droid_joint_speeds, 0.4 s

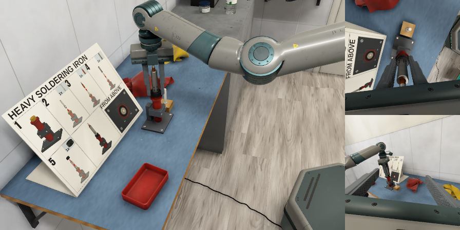R joints 54 45 -65 131 15 -30 -111, 602 -1 331, 60 80 -7, 75 -59 -29, 128. L joints 67 35 -39 50 51 -104 130, 752 481 141, 0 0 -100, -78 -62 0, 34. Torso joints 762. Camera 225 1134 721, 45 -63 -64, -83 -55 -4

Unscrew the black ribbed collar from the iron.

[0.00, 0.00, 0.00, 0.00, 0.00, 0.00, 0.00, 0.00, -0.03, -0.04, 0.14, -0.01, -0.13, -0.04, 0.77, 1.00, 0.000]
